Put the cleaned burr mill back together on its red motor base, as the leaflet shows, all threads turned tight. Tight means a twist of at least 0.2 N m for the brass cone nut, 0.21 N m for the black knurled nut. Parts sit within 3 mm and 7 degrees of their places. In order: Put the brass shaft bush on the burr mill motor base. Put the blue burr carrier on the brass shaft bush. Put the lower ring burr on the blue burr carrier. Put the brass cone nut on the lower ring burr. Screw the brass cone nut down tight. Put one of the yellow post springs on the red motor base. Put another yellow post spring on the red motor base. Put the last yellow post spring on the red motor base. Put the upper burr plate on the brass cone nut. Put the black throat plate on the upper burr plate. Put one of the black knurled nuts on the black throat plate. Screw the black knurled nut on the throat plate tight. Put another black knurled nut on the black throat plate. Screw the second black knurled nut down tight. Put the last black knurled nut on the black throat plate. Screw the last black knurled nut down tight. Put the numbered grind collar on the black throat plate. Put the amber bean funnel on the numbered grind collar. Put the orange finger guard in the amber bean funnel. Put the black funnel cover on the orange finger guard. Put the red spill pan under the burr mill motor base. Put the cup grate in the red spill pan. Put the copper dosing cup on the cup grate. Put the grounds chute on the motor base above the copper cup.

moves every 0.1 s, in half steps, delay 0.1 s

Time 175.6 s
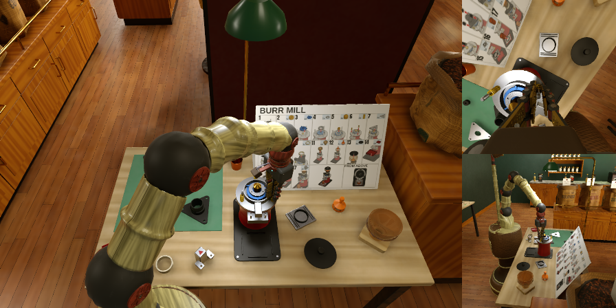C549 R531719400500600500551500414011e473598330

hold
hold
hold
hold
R500484497
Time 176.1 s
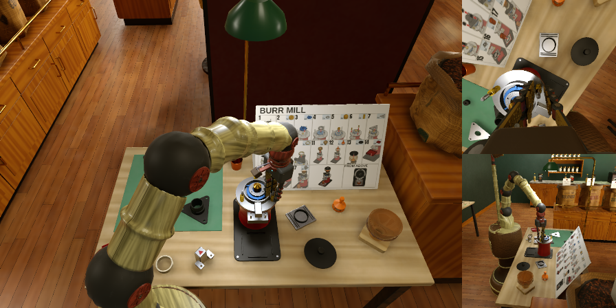C549 R531719400500600500551500414022e473598330

R499468496
R496446498
R490432500502500499540
R474438506502502499540
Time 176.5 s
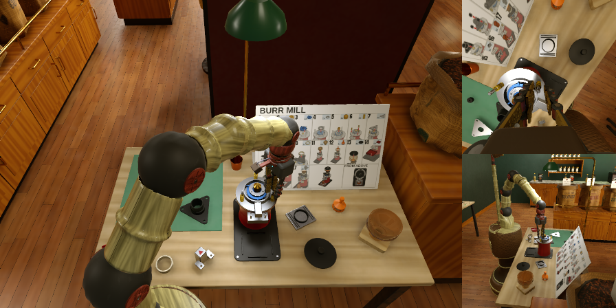C549 R531713399500600500551500414022e471596328

R454458510500506500540
R429480517498508501540
R409490525498510501540
R398496527500510500540
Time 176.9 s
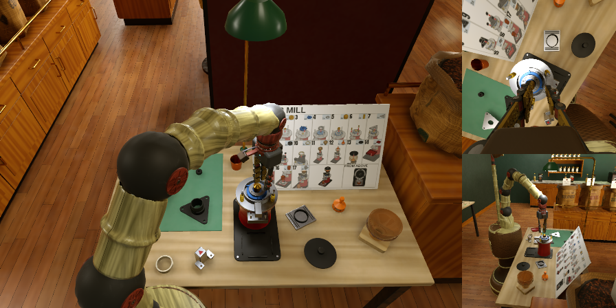C549 R522704402501600501548500412029e465592325

R397498525501510502540
R400508523501510502540
R402524523501512502540
R405540523500510503540
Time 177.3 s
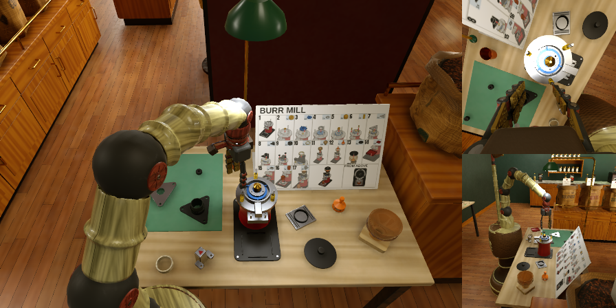C549 R497706409501600501540500408068e457591324

R410550522500510503540
R412556522501510502540
R411558521501510502540
R411556521501508502533
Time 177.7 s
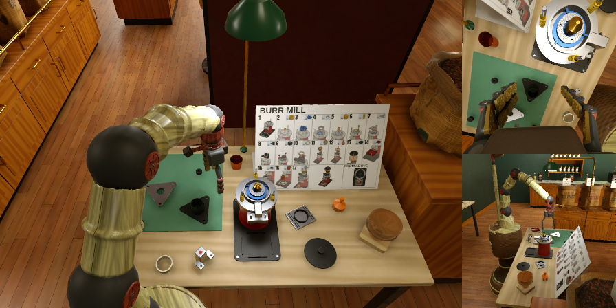C549 R478717415501600500532500405104e453593329

R411556521501508502500
R412556522501510502500
R412556522503510503500
R412558522503508503500
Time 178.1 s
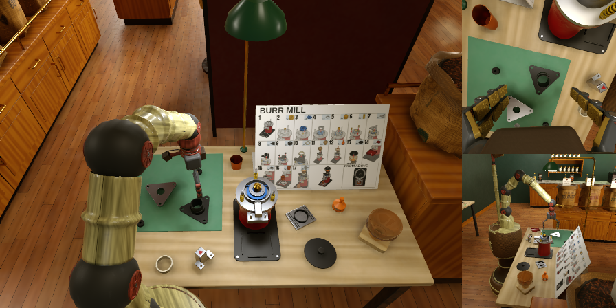C549 R459729420501600499526499403132e448597336

R412556522501508502500
R411556521501510502500
R411556521501510502500
R417554521501508502500
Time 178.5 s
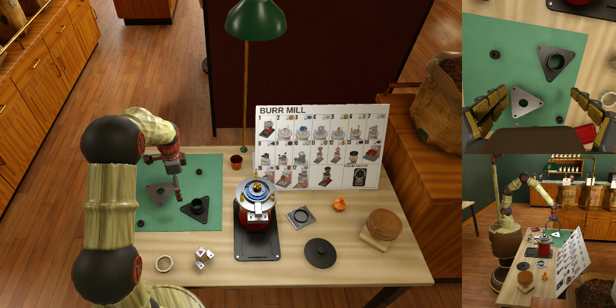C549 R441742425501600499519499402132e442602346

R421550520501508502500
R434542518504506502500
R448532512504506502500
R464522509
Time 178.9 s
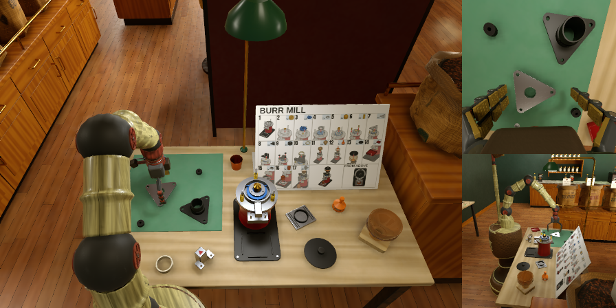C549 R425752430501600500514500401132e434609355

R475516505501502502500
R484510503
R491504502501502502500
R496500501
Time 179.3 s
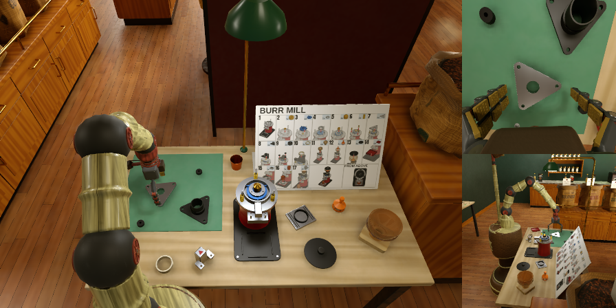C549 R420756431500600500512500401132e431612358

hold
hold
hold
R502508496
R503520495500498500500
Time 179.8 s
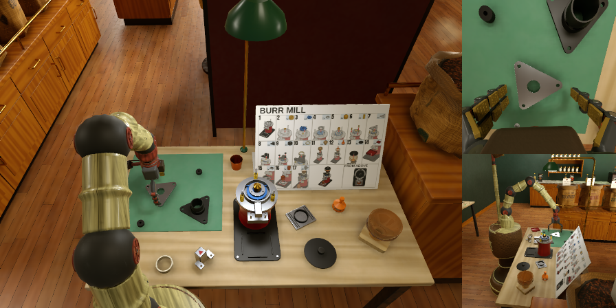C549 R420756431500600500511500401132e431612358

R502530496
R502532499
R500528497
R500520497
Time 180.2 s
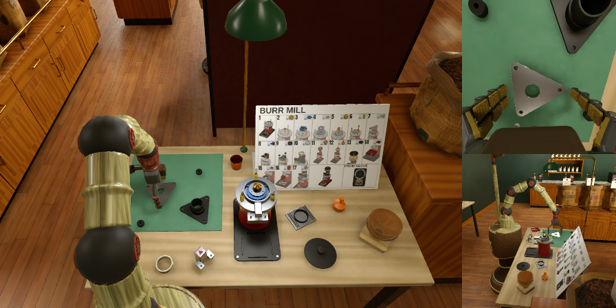C549 R420763431500600500512500401132e431616361

R500510497
R500506497
hold
hold
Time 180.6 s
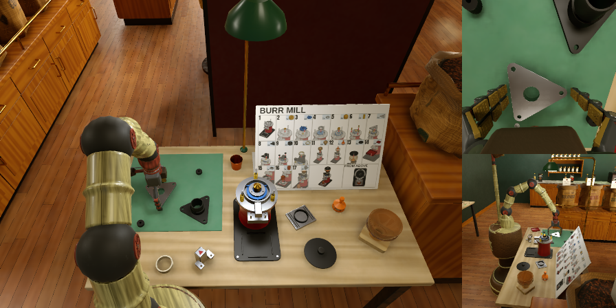C549 R420766431500600500512500401132e430618363

R499498498500500500473
hold
hold
R502496499
hold
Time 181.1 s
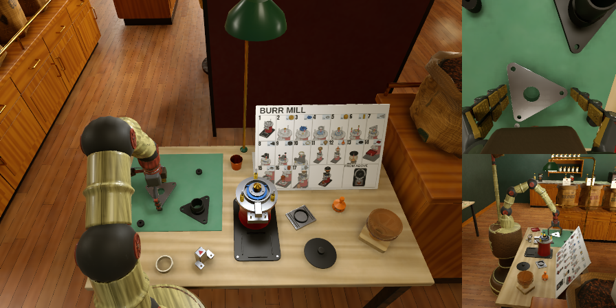C549 R420766431500600500512500401132e430618363

R500496497
hold
hold
hold
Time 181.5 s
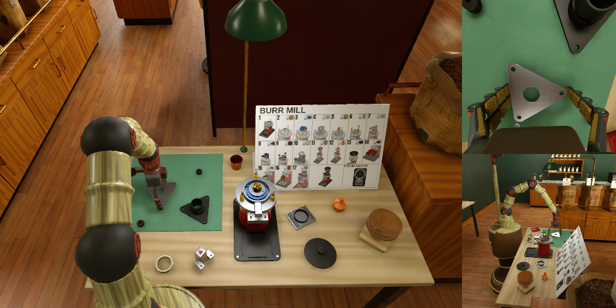C549 R420766431500600500512500401116e430618363

hold
R503480497
R509462495500498500500
R526442494501492502500
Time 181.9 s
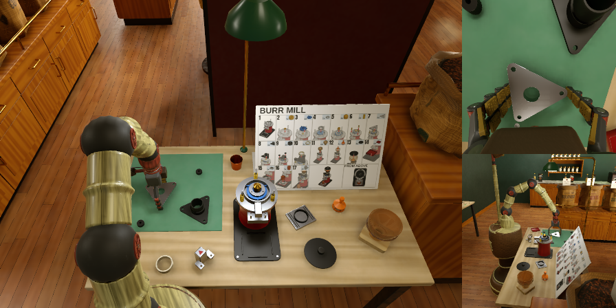C549 R421765431500600500512500401116e431617363

R548430486500488500500
R569424483500484500500
R582424480500478500500
R586424479499476498500
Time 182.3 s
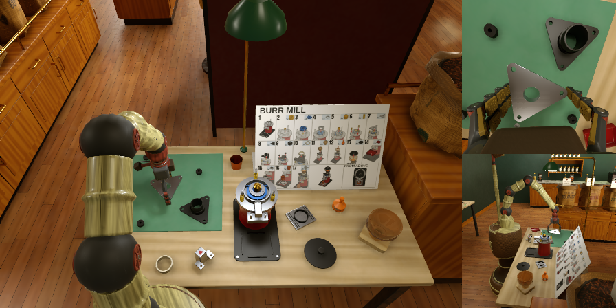C549 R432751428499600500523500403116e436609355

R588424478499478498500
R586424479500478497500
R586424479500476497500
R588422478499476498500
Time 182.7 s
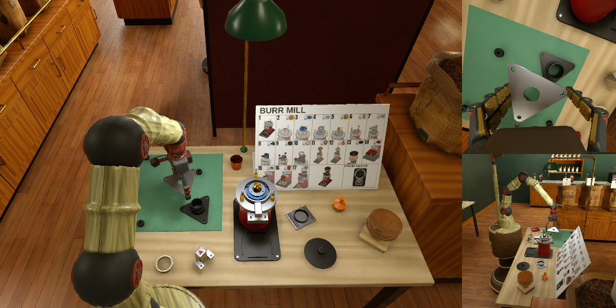C549 R450736423499600500539501408116e444601344

R588424478499478498500
R588424478499478498500
R588422478500478497500
R588422478500478497500
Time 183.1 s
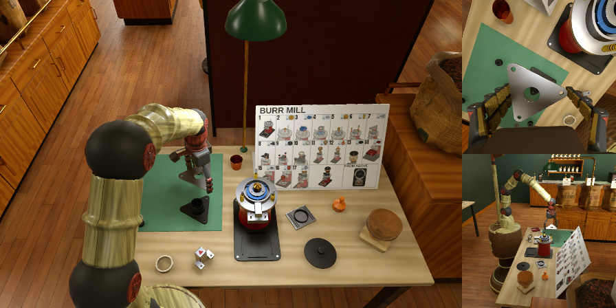C549 R469721419499600500554500416116e450595334

R588426478499476498500
R589440476499476498500
R593456478499476498500
R599474476500474497500
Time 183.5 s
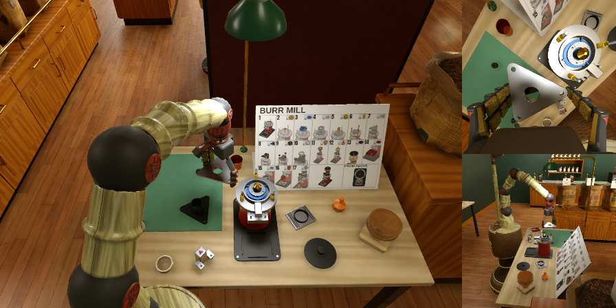C549 R488708414500600500568500427116e454592327

R605486474502472499500
R599494473502474499500
R589494476499478498500
R572498480500482497500
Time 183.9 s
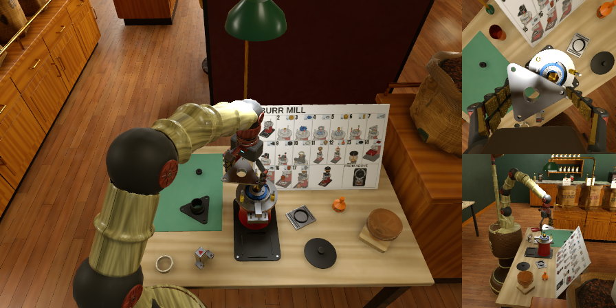C549 R507707409499600501580501440116e461592327

R557502484500484497500
R538508487500490497500
R522512492500494500500
R512510496
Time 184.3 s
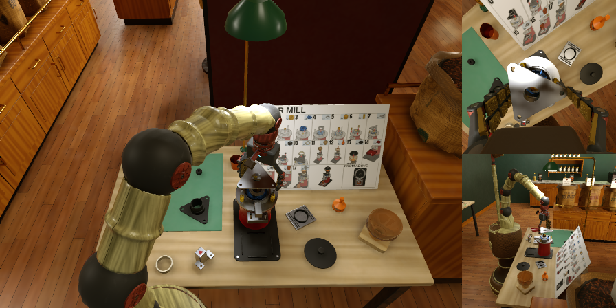C549 R520709406500600500586500450116e466594328

R506506498500498500500
hold
hold
hold
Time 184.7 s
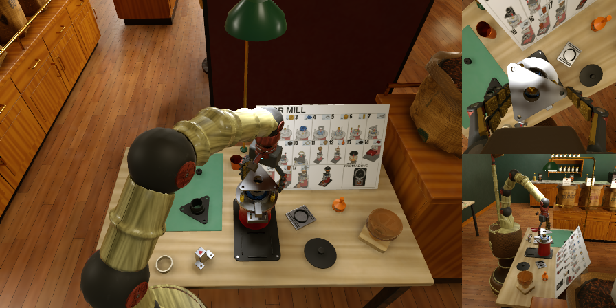C549 R521711406500600500587500451116e467595329

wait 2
R497496497
R496498495
R496500495
R497502497
